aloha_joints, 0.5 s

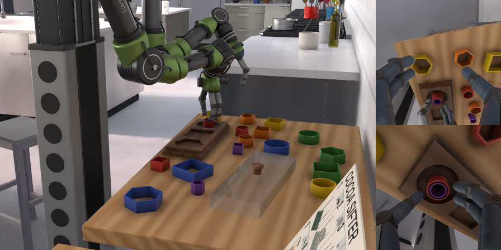R joints -64 19 77 38 -82 110, 254 277 886, -1 -1 -100, 68 -73 0, 48, tips 0 -33 146, 12 32 146, -12 32 147. L joints 62 -9 125 40 -102 116, 291 471 970, 0 0 -100, 96 -26 0, 74, tips 0 46 146, 12 -45 147, -12 -45 147. Torso joints 715. Base. Camera 653 -1268 1336, -28 91 -29, 96 30 0
[1.084, -0.163, 2.177, 0.697, -1.772, 2.021, 0.59, 0.000, 0.046, 0.146, 0.012, -0.045, 0.147, -0.012, -0.045, 0.147, -1.109, 0.325, 1.346, 0.655, -1.432, 1.923, 0.38, 0.000, -0.033, 0.146, 0.012, 0.032, 0.146, -0.012, 0.032, 0.147, 0.715, 0.000, 0.000, 0.000]

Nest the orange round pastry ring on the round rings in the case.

[1.084, -0.163, 2.178, 0.697, -1.771, 2.021, 0.58, 0.000, 0.046, 0.146, 0.012, -0.045, 0.147, -0.012, -0.045, 0.147, -0.911, 0.303, 1.423, 0.690, -1.587, 1.796, 0.49, 0.000, -0.040, 0.146, 0.012, 0.039, 0.146, -0.012, 0.039, 0.147, 0.715, 0.000, 0.000, 0.000]
